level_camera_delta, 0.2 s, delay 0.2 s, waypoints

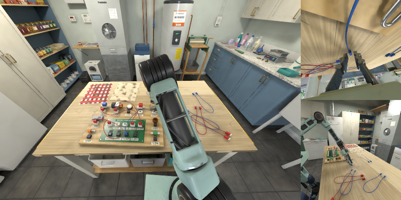R 195 640 580, 57 75 35, -53 1 85, 24. Base. Camera 675, 0 68 74, 100 0 0

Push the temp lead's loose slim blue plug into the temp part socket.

R502513501500501501500 B500500500
